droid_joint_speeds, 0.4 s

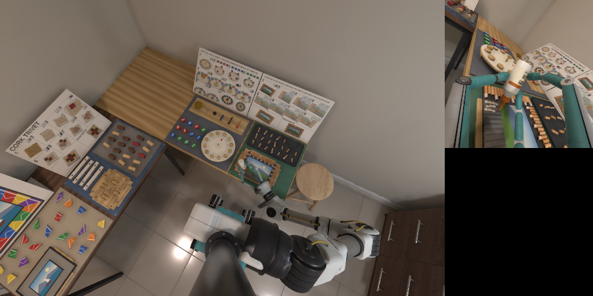R joints 41 50 -113 117 89 41 28, 374 33 76, 54 84 -10, 84 -52 17, 37, tips 0 -28 199, 20 12 199, -20 12 199. Torso joints 485. Camera 26 14 1178, 33 15 -93, 39 -92 0

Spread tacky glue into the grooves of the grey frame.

[0.01, -0.01, -0.06, -0.04, -0.06, 0.05, 0.06, 0.88, 0.000, 0.000, 0.000, 0.000, 0.000, 0.000, 0.000, 0.000, 0.000, 0.002]
